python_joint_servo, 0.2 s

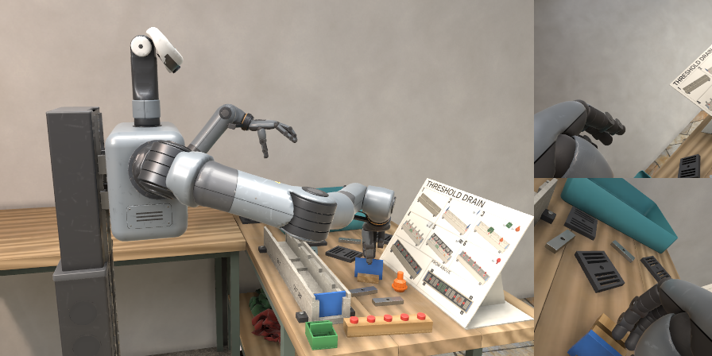R joints 64 43 -68 86 85 -46 -14, 646 -28 74, 2 2 -100, 44 90 2, 24, tips 16 26 124, 25 68 125, 6 67 124, -13 40 67. L joints -1 48 39 127 76 -74 -8, 507 419 331, 48 -17 -86, -81 30 -50, 96, tips 17 13 122, 29 -106 123, 6 -107 125, -18 -107 121. Torso joints 656. Base. Camera 56 -1111 565, 25 94 -21, 97 -25 0
right.servo_j([1.125, 0.757, -1.187, 1.495, 1.476, -0.804, -0.241])
right.gripper.move(0.024)
right.move_thumb(0.016, 0.026, 0.124)
right.move_index(0.025, 0.068, 0.125)
right.move_middle(0.006, 0.067, 0.124)
right.move_ring(-0.013, 0.040, 0.067)
left.servo_j([-0.013, 0.835, 0.684, 2.211, 1.331, -1.284, -0.137])
left.gripper.move(0.096)
left.move_thumb(0.017, 0.013, 0.122)
left.move_index(0.029, -0.106, 0.123)
left.move_middle(0.006, -0.107, 0.125)
left.move_ring(-0.018, -0.107, 0.121)
torso.move(0.656)
base.move(0.000, 0.000, 0.000)

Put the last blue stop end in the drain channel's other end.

right.servo_j([1.118, 0.751, -1.189, 1.487, 1.472, -0.797, -0.247])
right.move_index(0.025, 0.067, 0.124)
